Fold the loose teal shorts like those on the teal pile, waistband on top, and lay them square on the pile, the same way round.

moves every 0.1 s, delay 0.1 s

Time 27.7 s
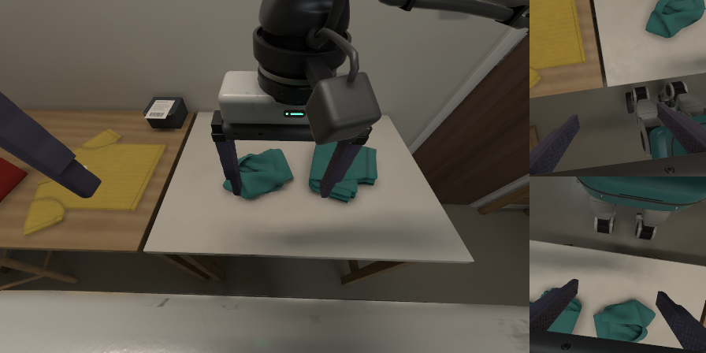C554 R506563284500600500400500502128e580507290 L432544273501600500600499498128e374491227 E501554

hold
hold
hold
R516503508500501500500
R532506517500502500500
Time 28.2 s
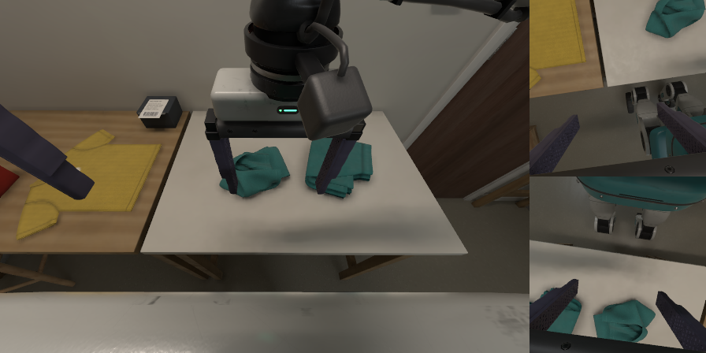C554 R508564286500600500400500501128e582508291 L432544272501600500600499500128e374491225 E500554

R539507521500503500500
R539507520500503500500
R538506520500503500500
R538506520500503499500
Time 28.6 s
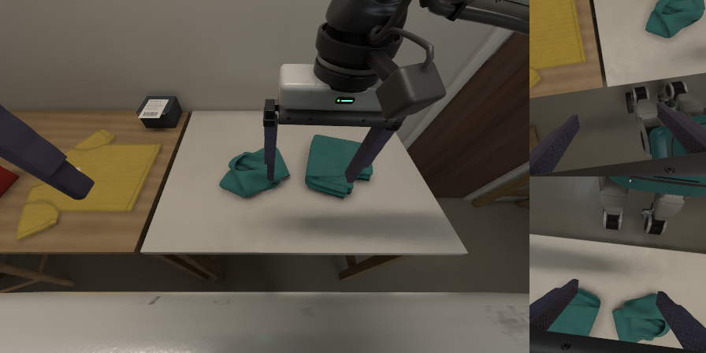C554 R522566293499600500400499505128e594512287 L432544272501600500600499500128e374491225 E500554

R538507520500503499500e530508483
R537507520500503499500
R537506520500503499500
R538507520500503500500
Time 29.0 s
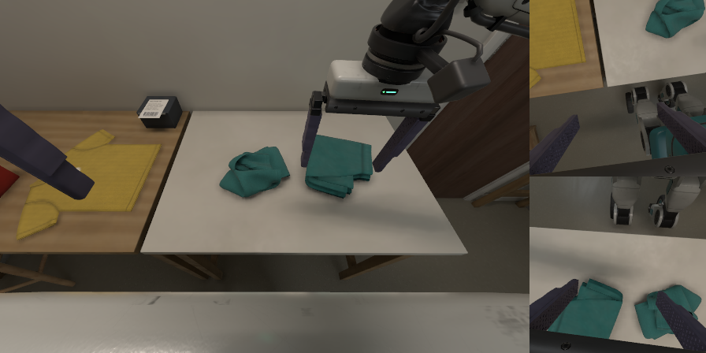C554 R541570303500600499400500510128e610518278 L432544272501600500600499500128e374491225 E500554

R538507521501503500500
R538506520501503499500
R538506520500503499500
R538507520500503499500
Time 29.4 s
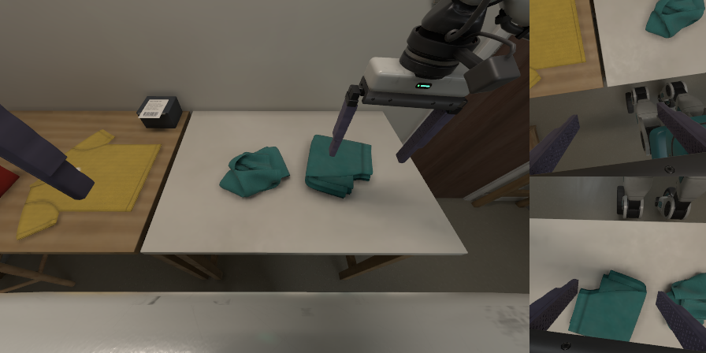C554 R555572311500600500401500513128e617521273 L432544272501600500600499500128e374491225 E500554

R538507520500503500500
R535506518501503500500e510503488
R522504511e505499493
R507501504
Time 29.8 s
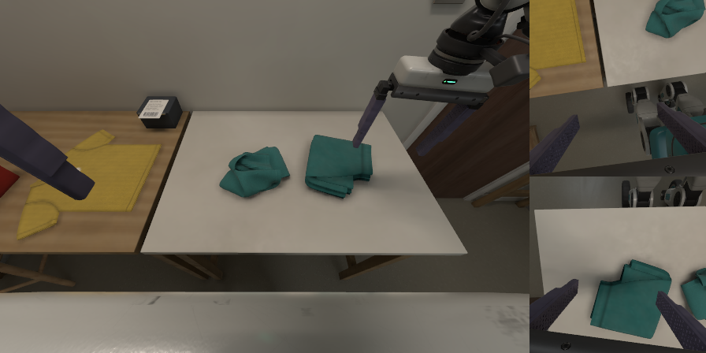C554 R571575319499600500402499518128e622525267 L432544272501600500600499500128e374491225 E500554

R500499501500500499500
hold
hold
hold
hold
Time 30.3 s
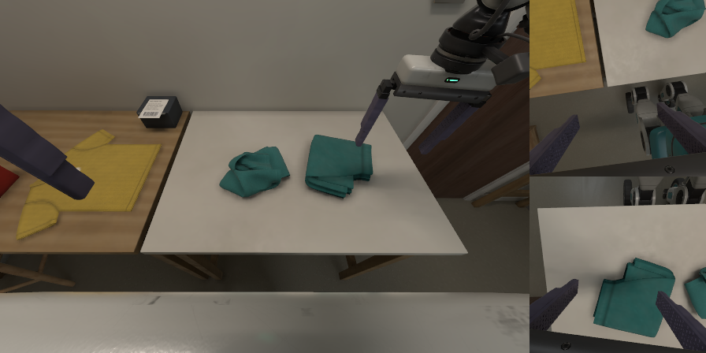C554 R572575319500600500402500518128e622524266 L432544272501600500600499500128e374491225 E500554

L498500502500499499500
L497500504501497497500
L495500505502495495500e494510494
L493500506502494494500e493512492
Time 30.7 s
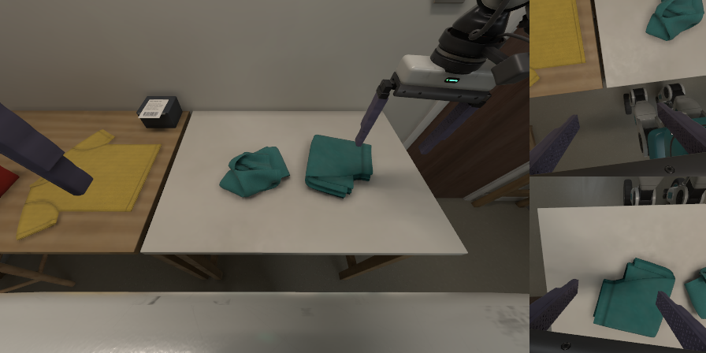C555 R571575319500600500402500518128e622524266 L431544273504600501600496503128e373492225 E500554

L492500508502493493500e491516492
R500501500 L492501510502492492500e490520493
L491502511502491490500e490524494
L490503513501491489500e489527495
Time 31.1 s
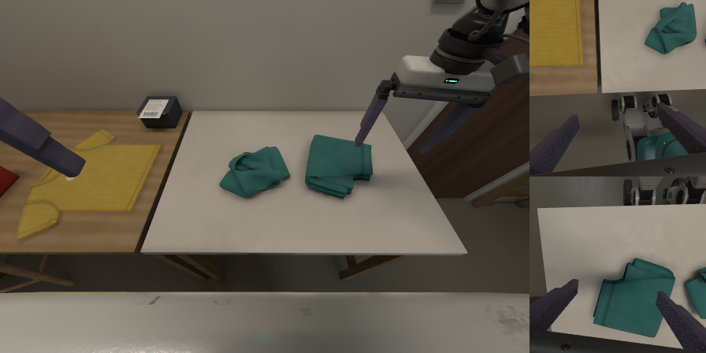C555 R571575319500600500402500518128e622524266 L427544277515599505598484514128e369499221 E500554

L491506514501491488500e489531497
L493508516501491487500e490534500
L495510517500492486500e491537504
L498513518499494486500e493538509
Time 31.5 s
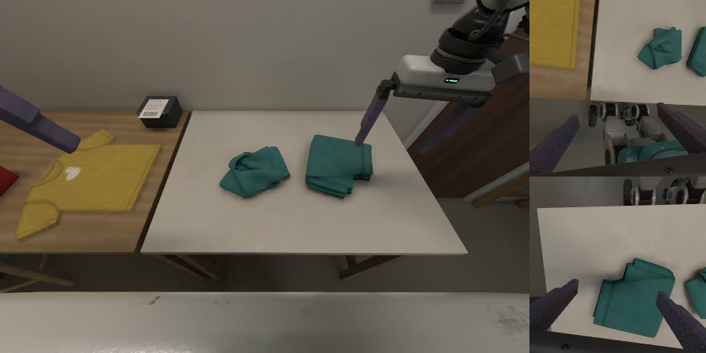C554 R571575319500600500402500518128e622524267 L424548284536593509589463528128e363518221 E500554

L503515520498495487500e495539514
L508516522497496487500e498538519
L514518523497498488500e501542527
L521519524497500489500e505536532
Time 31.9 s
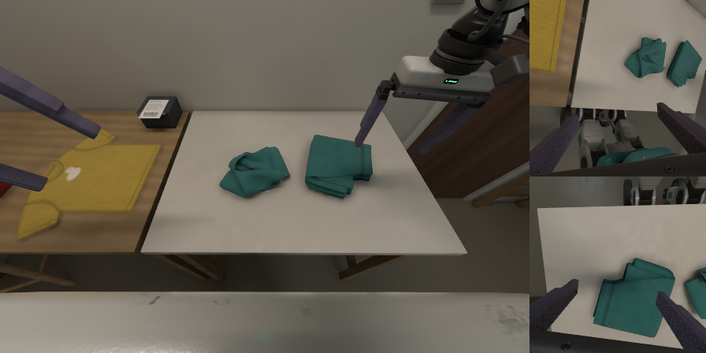C555 R571575319500600500402500518128e622524266 L426554292552585508579449534128e362531226 E500554

L528518524496503491500e508527536
L533518523495504493500e512524540
L539517522496506496500e516519544
L543516520496507498500e519513545
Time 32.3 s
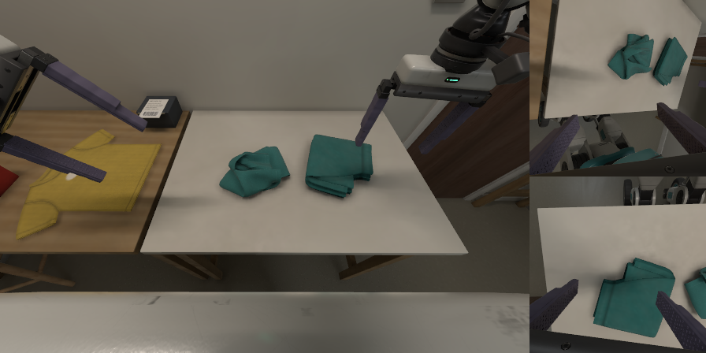C554 R571575319500600500402500518128e622524267 L439562302562578499574442534128e366544242 E500554

L545515518497508501500e522507545
L545515515498509504500e525501545
L545514512499509506500e527495543
L543513509500509508500e529489541
